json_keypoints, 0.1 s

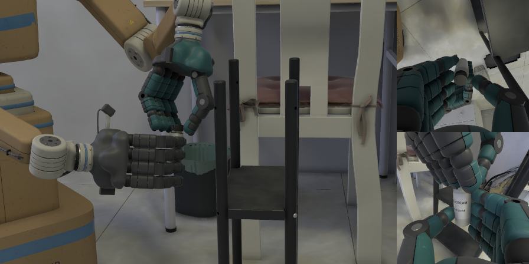R 633 224 433, 26 95 -17, 96 -23 18, 26, tips 0 -28 180, 43 24 183, 14 24 183, -14 24 183, -43 24 182. L 629 252 515, 12 -27 -96, 92 39 1, 34, tips 0 32 180, 43 -28 183, 14 -28 183, -14 -28 183, -43 -28 183. Camera 1800 -537 862, -78 57 -25, 59 81 -3
{"right": {"points": [602.4, 109.5, 453.2, 611.1, 228.9, 428.7, 655.5, 218.4, 437.2], "thumb": [0.0, -28.1, 180.3], "index": [42.7, 24.1, 182.5], "middle": [14.2, 24.1, 182.5], "ring": [-14.2, 24.2, 182.5], "little": [-42.7, 24.1, 182.5]}, "left": {"points": [614.8, 284.3, 629.3, 654.3, 262.6, 514.9, 604.4, 241.4, 514.5], "thumb": [0.0, 31.6, 180.3], "index": [42.7, -28.4, 183.1], "middle": [14.2, -28.4, 183.1], "ring": [-14.2, -28.4, 183.1], "little": [-42.7, -28.4, 183.1]}}

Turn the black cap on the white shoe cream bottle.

{"right": {"points": [602.5, 109.3, 453.5, 618.2, 227.1, 430.5, 648.6, 219.9, 436.3], "thumb": [0.0, -5.1, 172.3], "index": [42.7, 9.9, 177.0], "middle": [14.2, 12.2, 177.6], "ring": [-14.2, 13.3, 179.2], "little": [-42.7, 14.6, 180.0]}, "left": {"points": [615.0, 283.1, 630.4, 655.8, 250.1, 519.1, 602.1, 251.7, 512.1], "thumb": [0.0, 31.3, 180.6], "index": [42.7, -28.7, 183.1], "middle": [14.2, -29.3, 183.0], "ring": [-14.2, -28.7, 183.1], "little": [-42.7, -28.7, 183.1]}}
